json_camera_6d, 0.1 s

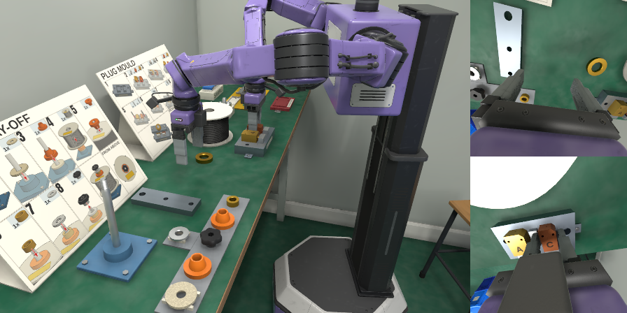R 66 -104 1237, 1 88 48, 30 -46 84, 38. L -119 -16 968, 1 88 48, 30 -46 84, 94. Base. Camera 553, -1 -88 -48
{"right": {"position": [0.066, -0.104, 1.237], "rotation": [-0.954, -0.138, 0.265, 0.299, -0.460, 0.836], "gripper": 0.038}, "left": {"position": [-0.119, -0.016, 0.968], "rotation": [-0.954, -0.136, 0.269, 0.301, -0.457, 0.837], "gripper": 0.094}, "base": [0.000, 0.000, 0.000]}

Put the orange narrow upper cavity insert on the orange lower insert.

{"right": {"position": [0.066, -0.111, 1.233], "rotation": [-0.954, -0.139, 0.265, 0.299, -0.460, 0.836], "gripper": 0.044}, "left": {"position": [-0.119, -0.016, 0.968], "rotation": [-0.954, -0.136, 0.269, 0.301, -0.457, 0.837], "gripper": 0.094}, "base": [0.000, 0.000, 0.000]}
